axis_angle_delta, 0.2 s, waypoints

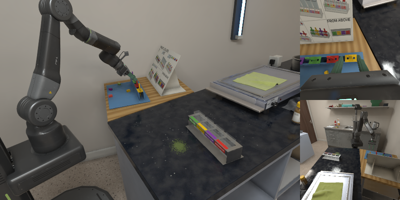R 643 102 955, 60 -27 -76, -41 -91 0, 42. Base. Camera 4 -862 1366, 55 70 -45, 76 -64 -8

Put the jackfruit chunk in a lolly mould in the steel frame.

position: 0.5 9.8 -1.6; rotation: 0.01 0.03 1.00 13.6
base: 0.0 0.0 0.0
